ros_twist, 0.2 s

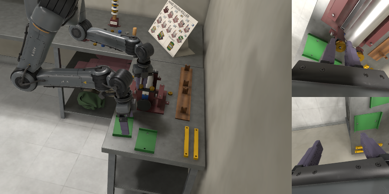R 283 -320 252, 17 -4 -98, 21 98 0, 94. L 382 54 163, 0 1 -100, 99 17 0, 25. Base. Camera 177 -1174 1084, 15 77 -62, 99 -11 10

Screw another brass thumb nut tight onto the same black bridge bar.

right_twist: {linear: {x: 0.000, y: 0.000, z: 0.000}, angular: {x: 0.00, y: 0.00, z: 0.00}}
right_gripper: {position: 0.094}
left_twist: {linear: {x: -0.001, y: 0.002, z: 0.000}, angular: {x: 0.00, y: -0.01, z: -2.13}}
left_gripper: {position: 0.020}
cmd_vel: {linear: {x: 0.000, y: 0.000}, angular: {z: 0.00}}
